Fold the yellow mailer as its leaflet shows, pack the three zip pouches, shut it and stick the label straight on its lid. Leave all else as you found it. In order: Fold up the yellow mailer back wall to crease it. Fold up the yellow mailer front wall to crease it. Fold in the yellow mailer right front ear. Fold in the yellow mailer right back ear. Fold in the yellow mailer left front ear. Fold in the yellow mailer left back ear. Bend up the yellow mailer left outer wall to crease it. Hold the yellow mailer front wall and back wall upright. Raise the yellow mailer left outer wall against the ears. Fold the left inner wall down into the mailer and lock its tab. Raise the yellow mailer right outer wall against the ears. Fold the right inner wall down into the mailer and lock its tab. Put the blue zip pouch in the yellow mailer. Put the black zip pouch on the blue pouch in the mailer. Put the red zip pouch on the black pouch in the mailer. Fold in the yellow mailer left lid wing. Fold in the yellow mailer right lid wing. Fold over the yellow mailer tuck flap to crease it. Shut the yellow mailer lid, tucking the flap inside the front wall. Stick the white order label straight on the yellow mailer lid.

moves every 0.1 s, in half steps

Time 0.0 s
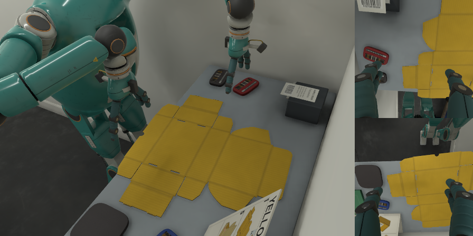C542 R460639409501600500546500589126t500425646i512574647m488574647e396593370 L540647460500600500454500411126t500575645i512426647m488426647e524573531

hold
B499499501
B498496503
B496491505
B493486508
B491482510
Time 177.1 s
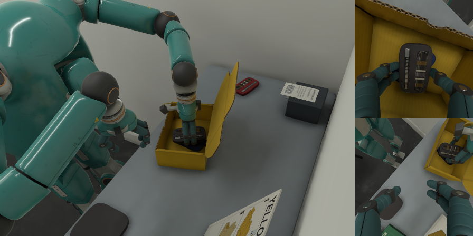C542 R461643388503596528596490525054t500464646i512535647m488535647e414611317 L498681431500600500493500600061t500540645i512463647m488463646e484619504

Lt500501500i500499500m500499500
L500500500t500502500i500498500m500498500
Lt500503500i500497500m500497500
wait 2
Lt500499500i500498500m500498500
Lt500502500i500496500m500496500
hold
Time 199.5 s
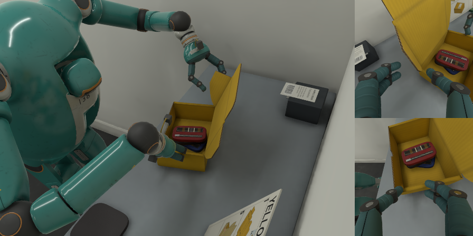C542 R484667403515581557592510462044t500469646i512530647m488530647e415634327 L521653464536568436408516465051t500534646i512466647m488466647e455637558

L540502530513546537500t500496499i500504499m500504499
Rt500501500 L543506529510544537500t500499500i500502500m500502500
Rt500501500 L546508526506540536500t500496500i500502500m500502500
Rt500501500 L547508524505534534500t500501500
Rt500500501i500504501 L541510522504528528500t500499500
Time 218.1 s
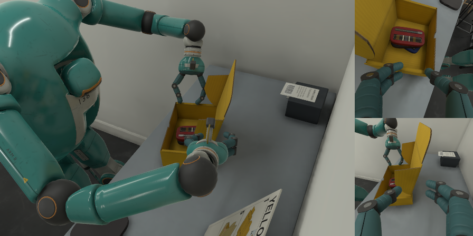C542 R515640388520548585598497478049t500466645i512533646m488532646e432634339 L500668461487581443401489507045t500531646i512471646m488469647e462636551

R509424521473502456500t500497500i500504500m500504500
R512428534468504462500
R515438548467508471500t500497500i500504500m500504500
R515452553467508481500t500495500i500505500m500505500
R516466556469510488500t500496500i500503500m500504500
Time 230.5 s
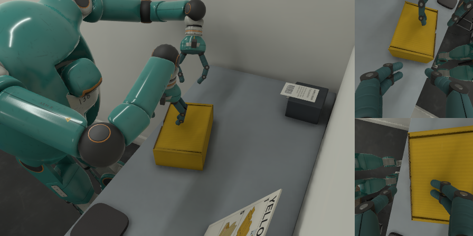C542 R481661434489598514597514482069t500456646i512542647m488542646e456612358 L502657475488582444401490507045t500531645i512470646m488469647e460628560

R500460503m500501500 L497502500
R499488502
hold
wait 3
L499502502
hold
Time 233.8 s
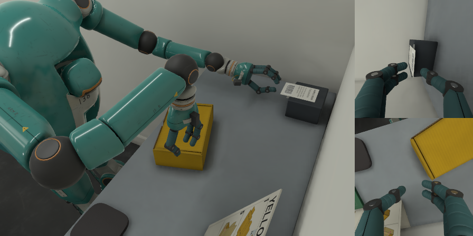C542 R496648389495600503564501577033t500474646i512524646m488524646e444600337 L577669476587517454485599507026t500522645i512479646m488480646e459651536

L533510482498504493500t500490497i500508498m500509497
L532508484t500497501i500504501m500503500
L531504485500500497500t500498501
L520502490t500500501i500501501m500501501
Lt500489496i500509497m500509497
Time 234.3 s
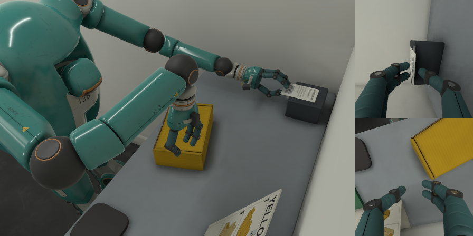C542 R496648389495600503564501577033t500474646i512524646m488524646e444600337 L584671472587513453488599506016t500517645i512484647m488485646e467646529

Lt500497499i500503499m500502499
Lt500500501i500501500m500500501
Lt500503502i500499501m500498502
Lt500501502i500500501
Lt500497499i500502499m500502499
Lt500489496i500508497m500508497
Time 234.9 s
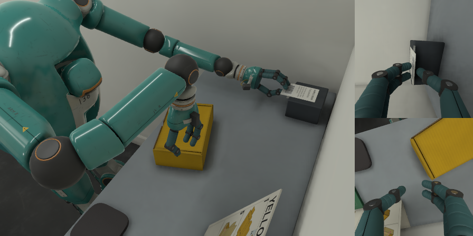C542 R496648389495600503564501577033t500474646i512524646m488524646e444600337 L584671473587514453488599506009t500513644i512488646m488488646e467646529

Lt500499500i500501500m500501500
Lt500495498i500504499m500505499
Lt500504502i500496501m500497501
Lt500504502i500497501m500497501
Li500497502
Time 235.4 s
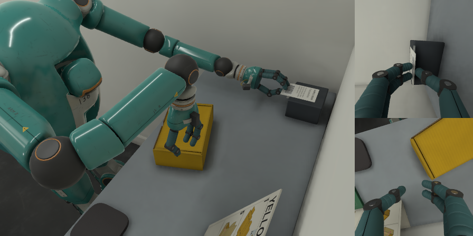C542 R496648389495600503564501577033t500474646i512524646m488524646e444600337 L584671473587514453488599506006t500512645i512489645m488489646e467646529

Lt500500501i500501501m500500501
Lt500496499i500502500m500502500
Lt500498500i500502500m500502500
Lt500495498i500504499m500504499
Lt500499501i500502501m500502501
Lt500497501i500504501m500504501
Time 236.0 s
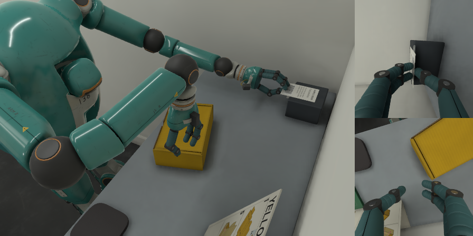C542 R496648389495600503564501577033t500474646i512524646m488524646e444600337 L584671473587514453488599506000t500508644i512491646m488491646e467646529

Li500504501m500504501
Li500502500m500502500
Lt500491495i500508496m500508496
Lt500481489i500515492m500515492
L500498500t500475483i500520488m500520488
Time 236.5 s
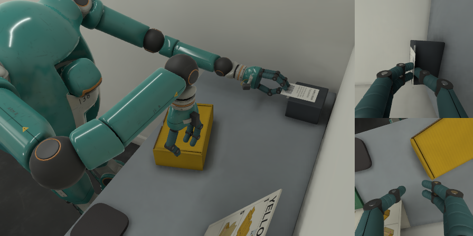C542 R496648389495600503564501577033t500474646i512524646m488524646e444600337 L584671473587513453488599506000t500507645i512493647m488493647e467646529

L496486502t500476485
L489472505t500476485i500520489m500520489
L484452508t500477486i500519490
L487436508
L491426506
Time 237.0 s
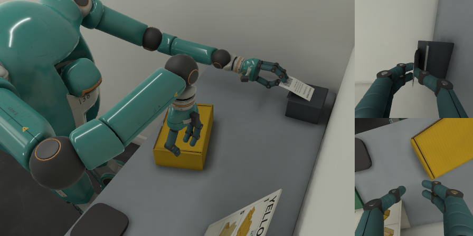C542 R496648389495600503564501577033t500474646i512524646m488524646e444600337 L582661474587513453488599506000t500506644i512494646m488494646e464646534

L492432504
L495456504
L499484502
hold
hold
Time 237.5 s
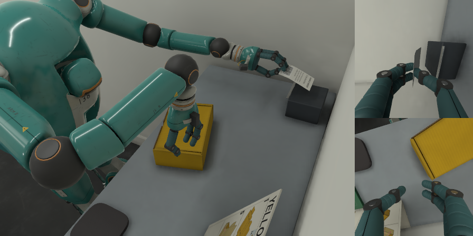C542 R496648389495600503564501577033t500474646i512524646m488524646e444600337 L581651475587514453488599506000t500506644i512494646m488494646e464644538

hold
hold
B496499503
B485497510
L496498499 B469493520
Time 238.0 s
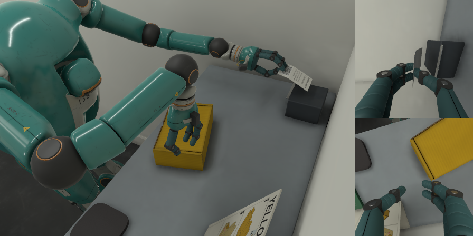C542 R495649390495600503563501578033t500474646i512524646m488524646e443600337 L579652477588514454487599506000t500506644i512494646m488494646e461644539

B456489529
B448487534
B447487535
B453489531
B465491524
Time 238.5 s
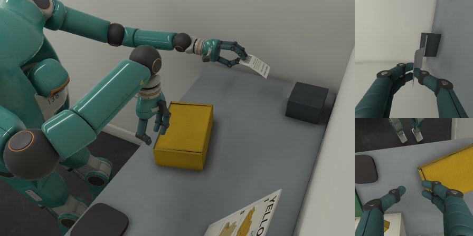C542 R474648401495600502553501585033t500474646i512524646m488524646e430600343 L547651497592513464487599505000t500506644i512494646m488494646e424644545

B480495514
hold
hold
hold
hold
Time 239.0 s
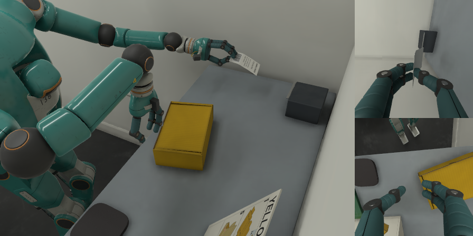C542 R471648403495600502551501586033t500474646i512524646m488524646e427600343 L541652501593514466487599504000t500506644i512494646m488494646e416644545

hold
hold
hold
R535502483500494497500 L477498463502500504500
R566502464501490496500 L451494427502500507500
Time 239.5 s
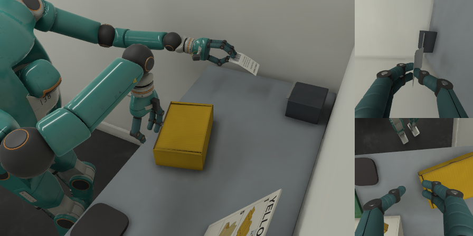C542 R473648402496600502550501587033t500474646i512524646m488524646e428600344 L539651498593515466486599505000t500506644i512494646m488494646e415646544

R579502456501488496500 L441492412501498508500
R579502456499488494500 L441492415502496507500
R578502458499488494500 L441494418502496504500
R574502460499488494500 L441496418502494504500
R546500474499492494500 L441494415500494503500
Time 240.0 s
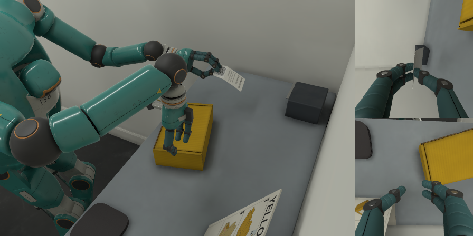C542 R494649391499600502540499592033t500474646i512524646m488524646e431599350 L523650475593521470480598507000t500506644i512494646m488494646e407661528

L441494415500494503500
L440496416500496500500
L440498416500496500500
L441500415501494498500e464524424
L439500414500494497500e461520424
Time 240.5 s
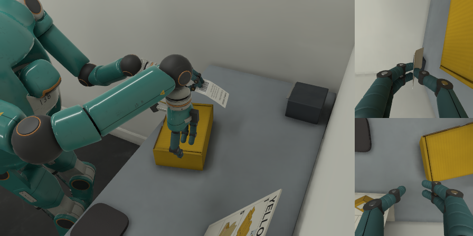C542 R496649389501600501539498592033t500474646i512524646m488524646e431598350 L507649452594521475480598506000t500506644i512494646m488494646e398669508

R500500500 L438500415500494497500
L440500416500494497500
L440498416498496496500
L443500421498496496500e463502446
L465500452e483498475
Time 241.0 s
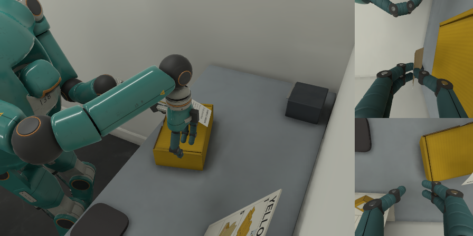C542 R496649389501600501539498592033t500474646i512524646m488524646e431598350 L490648430596518479482598504000t500506644i512494646m488494646e387672489

L489500485e496498495
Le500500503
hold
L500500500
hold
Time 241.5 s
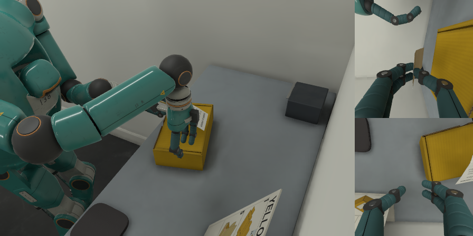C542 R496649389501600501539498592033t500474646i512524646m488524646e431598350 L489648428596518479483598504000t500506644i512494646m488494646e386671488

R503498500
R503498500
hold
R500498500
hold
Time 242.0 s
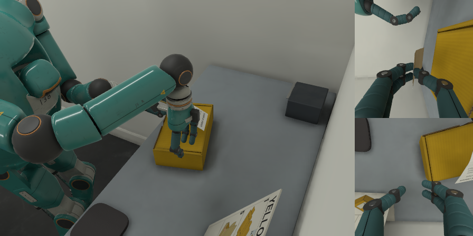C542 R496648389501600501539498592033t500474646i512524646m488524646e432598350 L489648428596518479483598504000t500506644i512494646m488494646e386671488

hold
L493522500503500510500
L486544502505500521500
L480552503506500526500
R502502507500498500500 L480548503506500526500
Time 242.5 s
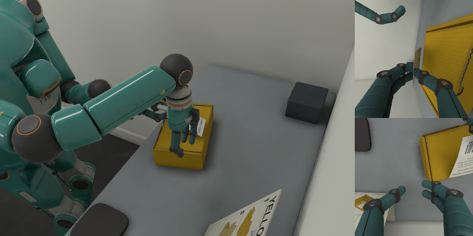C542 R496648389501600501539498592033t500474646i512524646m488524646e432598350 L486656429593530480471595506000t500506644i512494646m488494646e384672488

R515508543500492500500 L480546503506500526500e508500506
R529516583500486500500 L482540504505500524500e520498517
R536520603500482500500 L491524506504500515500e518498513
R534522602501482498500
R521528590501486498500 L500502497
